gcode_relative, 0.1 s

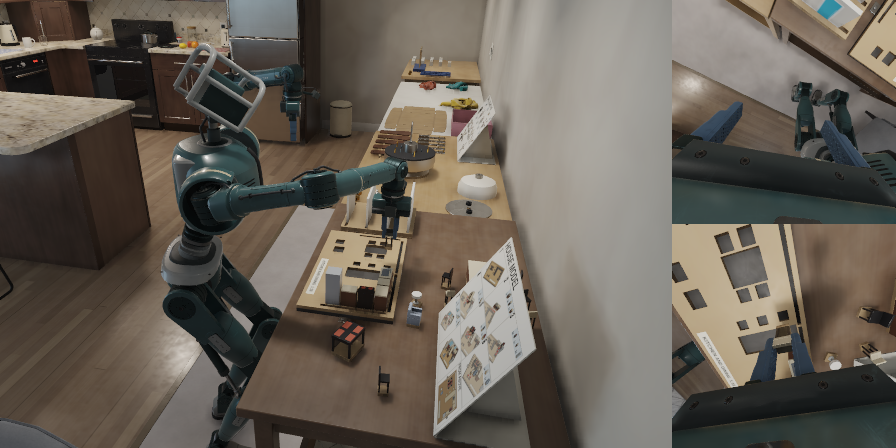R 547 -125 143, 0 0 -100, 96 -27 0, 21. L 255 330 322, 0 0 -100, 0 -100 0, 110. Base. Camera 298 -1438 855, 6 89 -46, 100 -6 1

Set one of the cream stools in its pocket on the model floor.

T1 G91 G1 X0.1 Y0.5 Z-13.0 A0.0 B0.0 C0.0 S15.5
